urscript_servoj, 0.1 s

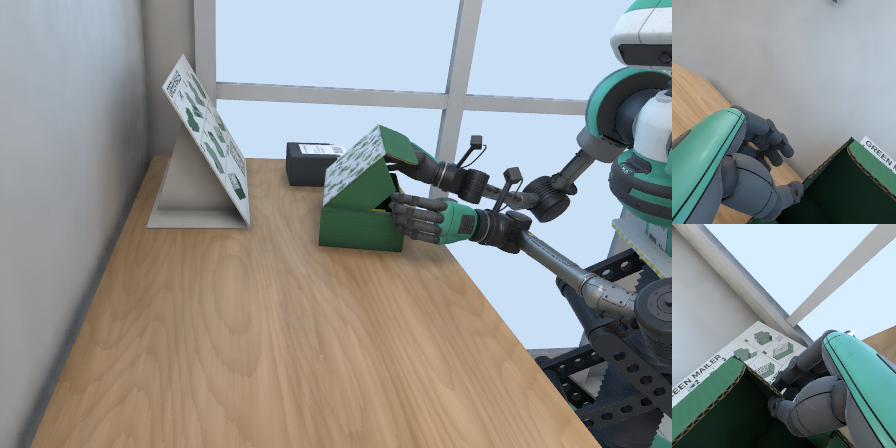R joints 30 19 -39 110 -62 -53 152, 625 -83 119, 89 45 4, 42 -86 28, 0, tips 16 38 124, 21 54 127, 4 52 125, -13 58 121, -28 49 109. L joints 50 47 -68 120 -50 -84 170, 580 156 108, 95 -31 4, -29 -92 -27, 25, tips 16 -29 124, 21 -70 125, 4 -68 125, -12 -64 121, -27 -68 110. Torso joints 180. Base. Camera 651 1065 454, 4 -91 -41, -99 -8 8
servoj([0.5193, 0.3329, -0.6788, 1.9132, -1.0865, -0.9292, 2.6535]) # right
rq_move(255) # right
set_thumb([0.016, 0.038, 0.124]) # right
set_index([0.021, 0.054, 0.127]) # right
set_middle([0.004, 0.052, 0.125]) # right
set_ring([-0.013, 0.058, 0.121]) # right
set_little([-0.028, 0.049, 0.109]) # right
servoj([0.8651, 0.8169, -1.1848, 2.0919, -0.8711, -1.4643, 2.9615]) # left
rq_move(188) # left
set_thumb([0.016, -0.029, 0.124]) # left
set_index([0.021, -0.070, 0.125]) # left
set_middle([0.004, -0.068, 0.125]) # left
set_ring([-0.012, -0.064, 0.121]) # left
set_little([-0.027, -0.068, 0.110]) # left
set_torso([0.180])
set_base([0.000, 0.000, 0.0000])

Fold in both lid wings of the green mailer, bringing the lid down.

servoj([0.5218, 0.3347, -0.6801, 1.9059, -1.0781, -0.9243, 2.6470]) # right
set_thumb([0.013, 0.051, 0.119]) # right
set_index([0.020, 0.038, 0.120]) # right
set_middle([0.004, 0.051, 0.125]) # right
servoj([0.8512, 0.9541, -1.1793, 2.1919, -0.8335, -1.4674, 2.9703]) # left
rq_move(109) # left
set_thumb([0.015, -0.012, 0.124]) # left
set_index([0.021, -0.082, 0.125]) # left
set_middle([0.004, -0.082, 0.125]) # left
set_ring([-0.012, -0.078, 0.122]) # left
set_little([-0.028, -0.083, 0.109]) # left
set_base([0.000, 0.000, 0.0001])
